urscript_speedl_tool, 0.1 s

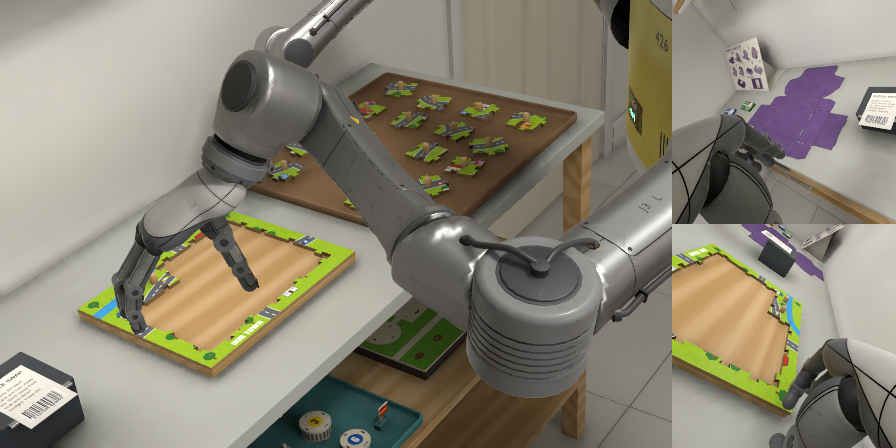R -235 909 1646, -2 100 -2, -73 -3 -68, 14, tips 16 29 122, 18 72 124, 7 47 80, -11 44 71. L -216 652 962, 1 100 0, 94 -1 35, 104, tips 9 10 133, 25 -112 135, 6 -113 135, -11 -113 131. Base. Camera 1764, -5 52 85, 100 10 0

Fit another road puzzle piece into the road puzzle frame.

speedl(in_tool([-0.062, -0.229, 0.000, 0.07, 0.00, 0.10]), a=5) # right
rq_move(220) # right
set_thumb([0.000, 0.000, 0.000]) # right
set_index([0.000, 0.000, 0.000]) # right
set_middle([0.000, 0.000, 0.000]) # right
set_ring([0.000, 0.000, 0.000]) # right
speedl(in_tool([0.000, 0.000, 0.000, 0.00, 0.00, 0.00]), a=5) # left
rq_move(0) # left
set_thumb([0.000, 0.000, 0.000]) # left
set_index([0.000, 0.000, 0.000]) # left
set_middle([0.000, 0.000, 0.000]) # left
set_ring([0.000, 0.000, 0.000]) # left
set_base([0.000, 0.000, 0.00])
